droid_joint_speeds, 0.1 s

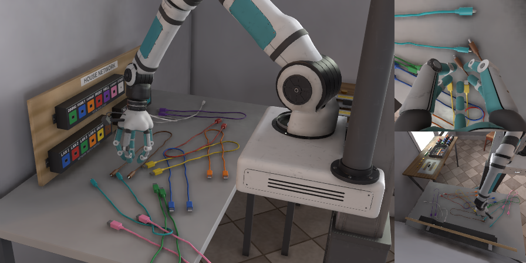R joints 18 44 103 19 38 57, 563 -105 61, 0 21 -98, 0 -98 -21, 34, tips 0 -25 146, 24 -8 147, 15 20 147, -15 20 147, -24 -8 147. Torso joints 731. Base. Camera -10 988 707, 29 -86 -41, -94 -33 3

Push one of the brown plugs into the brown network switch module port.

[-0.01, 0.02, -0.01, 0.00, -0.01, 0.00, 0.84, 0.000, -0.010, 0.000, 0.000, 0.000, 0.000, 0.000, 0.000, 0.000, 0.000, 0.000, 0.000, 0.000, 0.000, 0.000, 0.000, 0.000, 0.000, 0.00]
